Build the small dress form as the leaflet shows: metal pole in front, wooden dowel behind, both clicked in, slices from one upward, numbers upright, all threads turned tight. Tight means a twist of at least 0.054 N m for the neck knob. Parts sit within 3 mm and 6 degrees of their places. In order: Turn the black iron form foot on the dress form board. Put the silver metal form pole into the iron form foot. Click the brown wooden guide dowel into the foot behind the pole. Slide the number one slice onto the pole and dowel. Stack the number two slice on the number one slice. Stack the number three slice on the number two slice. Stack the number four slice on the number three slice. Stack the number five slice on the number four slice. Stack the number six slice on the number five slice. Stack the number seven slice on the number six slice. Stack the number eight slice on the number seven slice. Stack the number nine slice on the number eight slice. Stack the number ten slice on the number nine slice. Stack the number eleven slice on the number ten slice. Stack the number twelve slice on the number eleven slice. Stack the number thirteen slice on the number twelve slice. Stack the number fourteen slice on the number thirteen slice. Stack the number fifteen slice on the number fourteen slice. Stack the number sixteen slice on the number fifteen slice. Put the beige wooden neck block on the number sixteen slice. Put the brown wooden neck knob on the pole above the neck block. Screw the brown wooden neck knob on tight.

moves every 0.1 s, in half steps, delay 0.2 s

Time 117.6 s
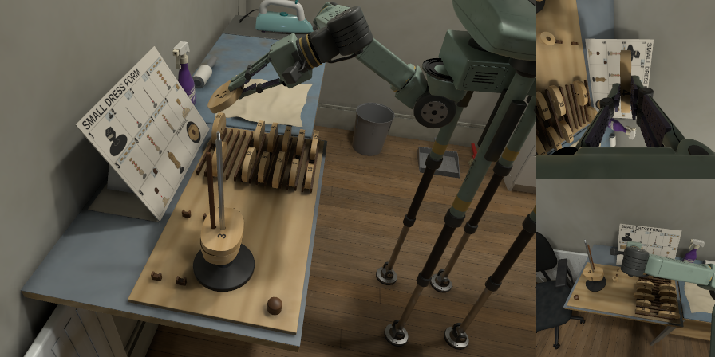C541 R492600441413549507452413508015e550598523

R505456409507500536500e493500414
R505464404507500533500e501496411
R505472400507500533500e511492410
R508478399505498532500
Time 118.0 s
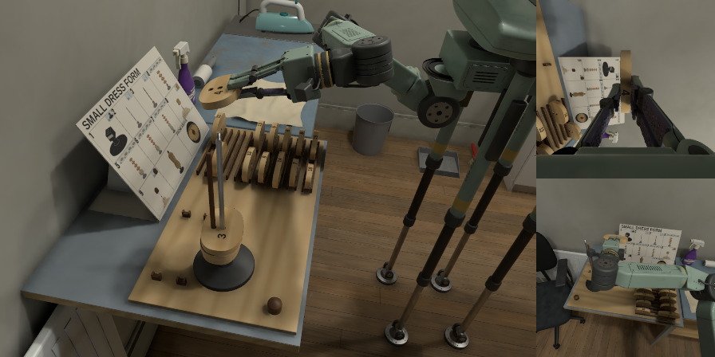C541 R493591421403524510476403504015e550597503

R510488405505498528500
R507500417504498521500
R504512431502498513500
R502518451501500507500
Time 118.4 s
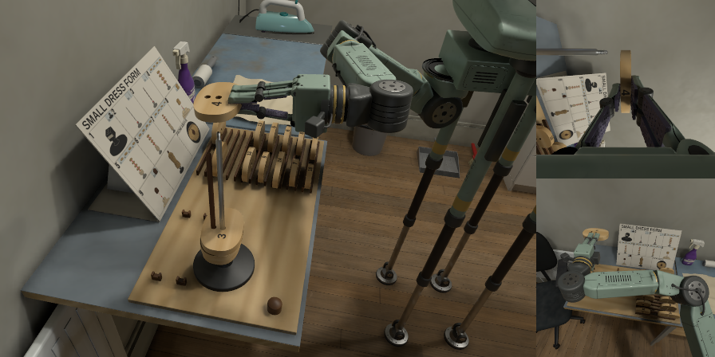C541 R495588400401503510497400500015e553597484

R501520466
R501514478
R500506491500498500500
R498502499
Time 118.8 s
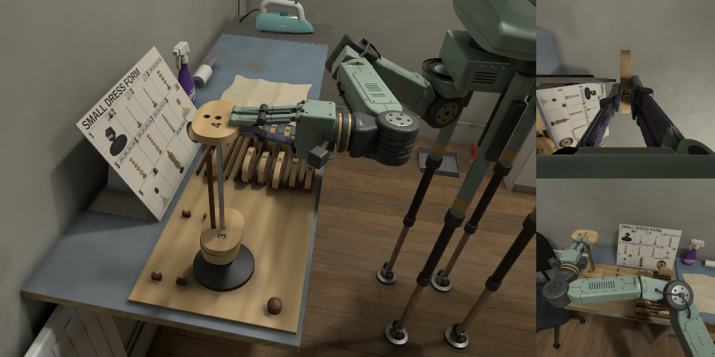C541 R495592392401500510500400500015e555600475

hold
hold
hold
R501508498499500497500
